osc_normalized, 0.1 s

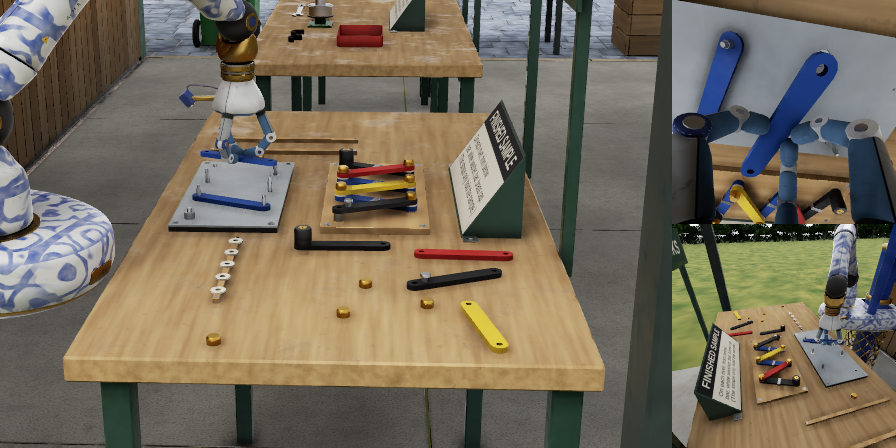R 279 455 925, 0 -1 -100, 11 99 -1, 18, tips 0 -23 131, 9 11 129, -9 11 129. Base. Camera 1043 -1329 1491, -29 90 -34, 95 31 0

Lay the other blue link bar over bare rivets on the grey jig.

[-0.014, 0.021, -0.019, 0.000, 0.000, 0.000, 0.95, 0.000, 0.000, 0.000, 0.000, 0.000, 0.000, 0.000, 0.000, 0.000, 0.000, 0.000, 0.000]
